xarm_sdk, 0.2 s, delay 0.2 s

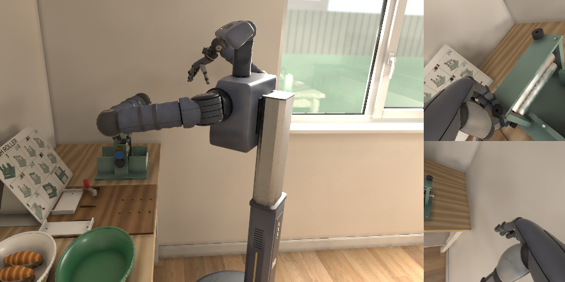R 455 -335 418, 0 0 -100, 100 0 0, 96, tips 15 -12 123, 21 106 124, 4 106 125, -13 107 122, -28 104 102. L 555 141 196, 0 1 -100, -96 -26 0, 15, tips 21 -31 124, 19 -65 125, 4 -58 124, -12 -57 122, -28 -60 109. Base. Camera -498 1188 731, 46 -82 -34, -86 -50 4
right.set_servo_cartesian([454.5, -335.4, 417.6, 179.9, 0.0, 90.0])
right.set_gripper_position(850)
right.move_thumb(14.9, -12.1, 123.1)
right.move_index(21.1, 105.7, 124.2)
right.move_middle(3.9, 106.3, 125.3)
right.move_ring(-12.5, 106.7, 121.6)
right.move_little(-28.1, 104.4, 102.2)
left.set_servo_cartesian([555.3, 141.2, 196.3, -179.9, 0.3, -74.8])
left.set_gripper_position(132)
left.move_thumb(21.1, -31.4, 123.8)
left.move_index(19.3, -64.8, 125.5)
left.move_middle(4.2, -57.9, 124.1)
left.move_ring(-12.4, -57.1, 121.8)
left.move_little(-27.5, -59.7, 109.4)
base.move(0.0, 0.0, 0.0)

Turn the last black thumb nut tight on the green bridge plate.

right.set_servo_cartesian([455.7, -336.4, 416.6, 180.0, 0.0, 90.0])
right.move_thumb(14.9, -12.0, 123.1)
left.set_servo_cartesian([557.3, 139.3, 196.2, -180.2, 0.4, -110.4])
left.set_gripper_position(0)
left.move_thumb(15.7, -65.2, 107.6)
left.move_index(19.7, -40.4, 115.7)
left.move_middle(4.8, -53.0, 121.9)
left.move_ring(-12.4, -57.0, 121.8)
left.move_little(-27.6, -59.9, 108.7)
